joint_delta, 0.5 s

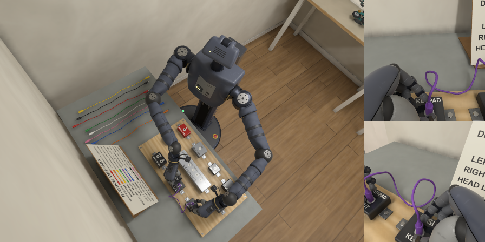R joints 79 -6 -92 62 47 -43 95, 624 239 60, 0 58 -81, 100 4 3, 9, tips 15 30 125, 15 65 126, 7 42 71, -9 40 64, -21 39 59. L joints 66 61 -68 69 110 -44 6, 655 379 61, 4 -56 -83, -100 -4 -2, 10, tips 15 -29 124, 15 -65 125, 7 -44 73, -10 -40 65, -21 -39 59. Torso joints 642. Base. Camera 934 300 1448, -41 -19 -89, -63 76 12

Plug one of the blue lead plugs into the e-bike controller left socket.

R632489548502654302460501t500500500i500500500m499501502r499500502l500500500 L585521529504473400482499t500500500i500500500m499500501r500500501l500500500 T498 B500500500
